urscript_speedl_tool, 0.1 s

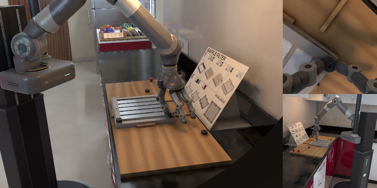R 110 515 1132, 2 100 -2, 70 -3 -71, 17, tips 0 -22 175, 30 94 176, 0 19 178, -30 95 176. Base. Camera 586, -1 36 93, 100 3 0

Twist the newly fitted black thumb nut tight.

speedl(in_tool([0.000, 0.000, 0.000, 0.00, -0.06, 2.20]), a=5)
rq_move(252)
set_thumb([0.000, 0.000, 0.000])
set_index([0.000, 0.000, 0.000])
set_middle([0.000, 0.000, 0.000])
set_ring([0.000, 0.000, 0.000])
set_base([0.000, 0.000, 0.00])
